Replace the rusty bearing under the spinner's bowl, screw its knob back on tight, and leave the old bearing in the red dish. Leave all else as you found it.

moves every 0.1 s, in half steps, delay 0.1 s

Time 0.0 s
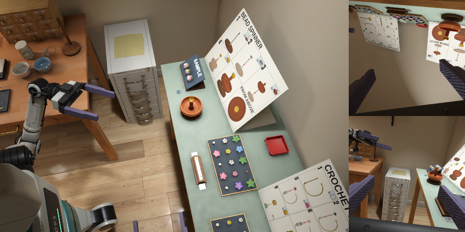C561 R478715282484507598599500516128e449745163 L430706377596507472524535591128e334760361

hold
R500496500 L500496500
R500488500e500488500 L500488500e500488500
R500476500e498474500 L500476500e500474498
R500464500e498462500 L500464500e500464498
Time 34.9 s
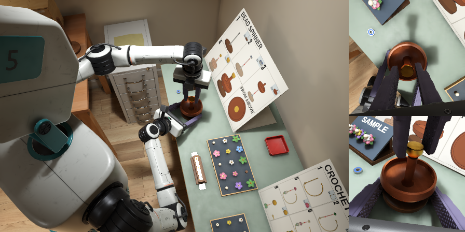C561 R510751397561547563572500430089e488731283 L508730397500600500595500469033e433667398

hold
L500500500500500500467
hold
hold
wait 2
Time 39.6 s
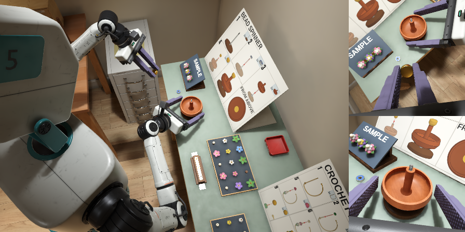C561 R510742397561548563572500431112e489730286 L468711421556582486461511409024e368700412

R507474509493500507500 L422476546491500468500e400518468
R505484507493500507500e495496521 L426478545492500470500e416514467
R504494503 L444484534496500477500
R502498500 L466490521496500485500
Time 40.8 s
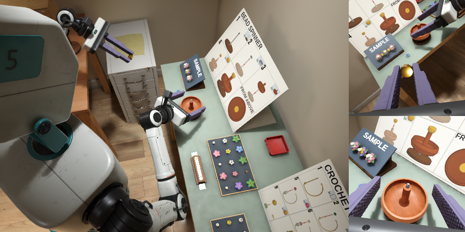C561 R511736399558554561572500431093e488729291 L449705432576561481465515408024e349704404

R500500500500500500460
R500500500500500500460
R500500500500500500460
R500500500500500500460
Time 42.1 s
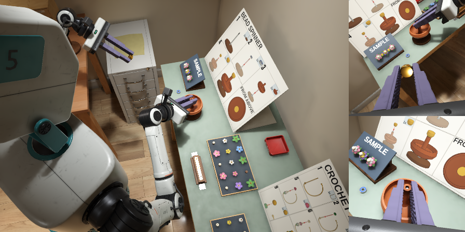C561 R511730399558554561572500431013e484729293 L449705432577561481465515408024e349704404

R500422500e467492539
R507426495e468490537
R534446475e486498512
R559476457500502498500e491510482
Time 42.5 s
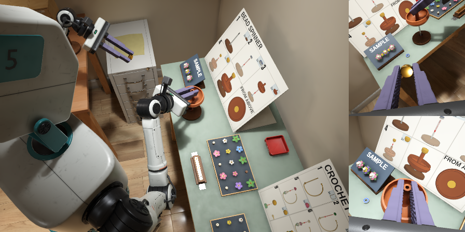C561 R514715397558555560572500431013e478728300 L448705433577561481465515408024e349704404

R571514448500506498500e494518459
R569544450500512500500e502520446
R555570458500518500500e499518443
R542584466500520500500
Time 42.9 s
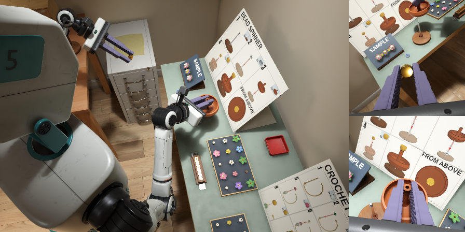C561 R527720387561555557568500427013e478731293 L449705432577561481465515408024e349704404

R532580475500520498500
R525568480500516500500
R514550488500510500500
R505536495
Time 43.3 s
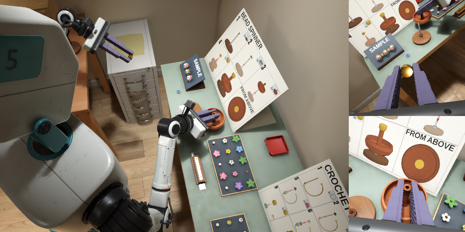C561 R534737382569554549558500418013e475733284 L449705432577561481465515408024e349704404

R500526498
R500522498
R500514500
hold
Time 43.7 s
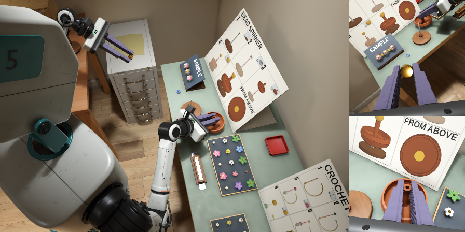C561 R534743382569554548557500418013e474734281 L449705432576561481465515408024e349704404

hold
hold
hold
R500498500
hold
R500498500
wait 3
R500500500500500500523
hold
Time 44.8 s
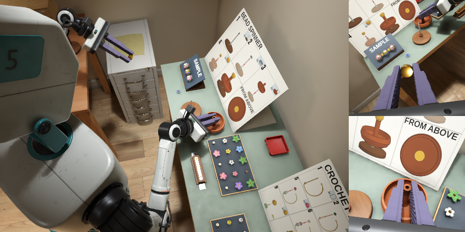C561 R534742382569554548557500418013e474734281 L449705432577561481465515408024e349704404

hold
hold
hold
hold
R494496497
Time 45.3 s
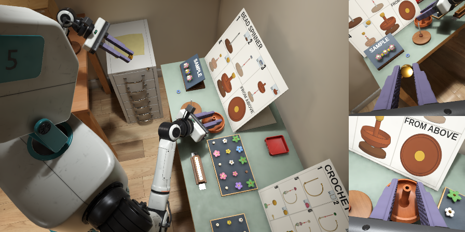C561 R534742382569554548557500418036e474734281 L449705432577561481465515408024e349704404

R483486489e499502494
R462474482500498500500e494502489
R439464478500496500500e494502485
R418470493500492500500e502500488
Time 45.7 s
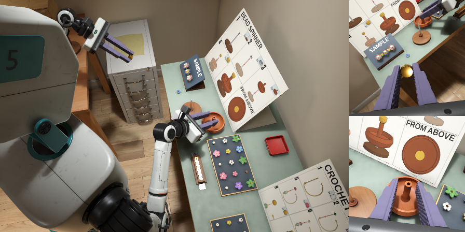C561 R526737378568554549559500419036e472734279 L449705432577561481465515408024e349704404

R406494522498484500500e510498500
R404512546498478500500e514498512
R409518552500478502500e517496519
R438520547500484502500e511496520
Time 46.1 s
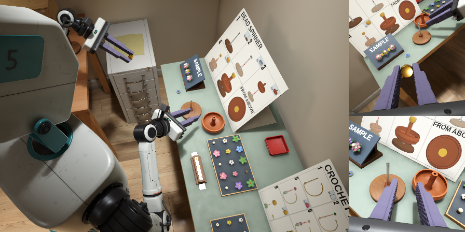C561 R505738386561554558569500428036e475734280 L449705432576562481465515408024e349704404

R480524535e502498514
R504518523
R507508509
hold
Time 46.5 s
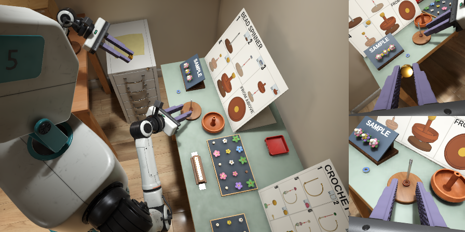C561 R503741391559555559571500430036e475733283 L449705432576561481465515408024e349704404

R502500500500498500500
hold
hold
R507506507
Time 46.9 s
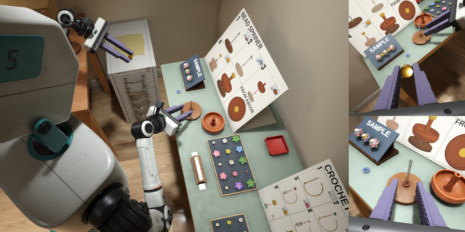C561 R504741391558555560572500430036e476733283 L449705432577561481465515408024e349704404

R516516515
R521520522502500500500
R523520522
R519516519
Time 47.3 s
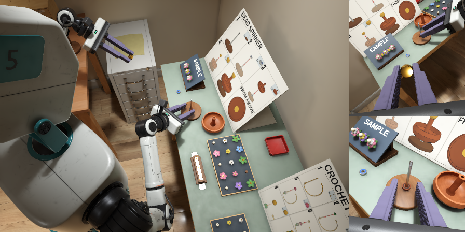C561 R507744395558554560572500430036e477733284 L449705432576561481465515408024e349704404

R512512514
R507506507
hold
hold
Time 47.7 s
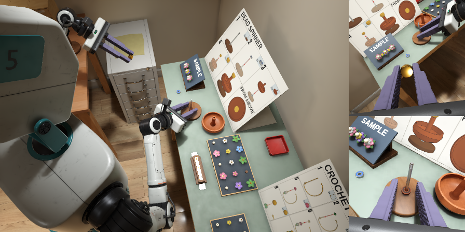C561 R510747397558554560572500430036e478732285 L449705432577561481465515408024e349704404

hold
R500500500500498500464
hold
R500500500500500500500
hold
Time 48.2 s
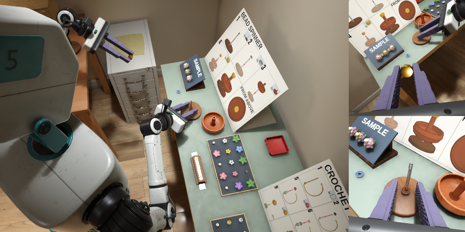C561 R510747397558554561572500431023e478732285 L449705432577561481465515408024e349704404

hold
hold
R500492500
R498478500
R500458500
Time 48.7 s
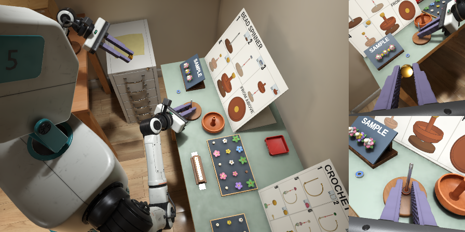C561 R510746397558554561572500431018e478732285 L449705432577561481465515408024e349704404

R500436500e508492526
R500424500e511490534
R500420500e506488537
R515432492e510490528
